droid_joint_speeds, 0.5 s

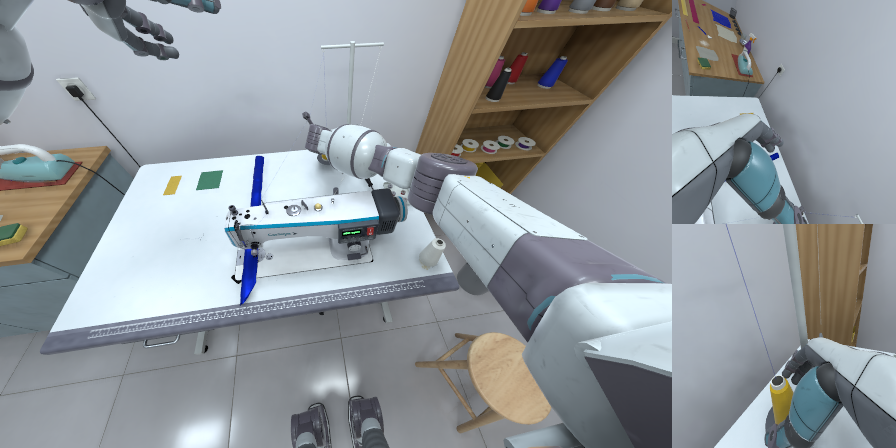R joints 84 15 -80 50 15 -64 142, 1035 -131 116, 63 22 -74, 31 -95 -1, 81, tips 21 7 153, 30 109 154, 6 109 154. L joints 95 49 -49 126 -131 98 -26, 709 157 605, 68 -59 -43, -43 -80 41, 119, tips 21 14 152, 30 -130 154, 6 -130 154. Torso joints 513. Base. Head -10 54. Camera 163 -12 716, 58 -10 -81, -18 -98 0

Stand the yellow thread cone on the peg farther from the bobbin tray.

[0.04, 0.30, 0.03, 0.65, 0.05, -0.37, 0.02, 0.31, 0.000, 0.000, 0.000, 0.000, 0.000, 0.000, 0.000, 0.001, 0.000, 0.00, 0.00, 0.00, 0.00, 0.00, 0.00, 0.00, 0.00, 0.000, 0.000, 0.000, 0.000, 0.000, 0.000, 0.000, 0.000, 0.000, 0.000, 0.000, 0.000, 0.000, 0.00, 0.00]
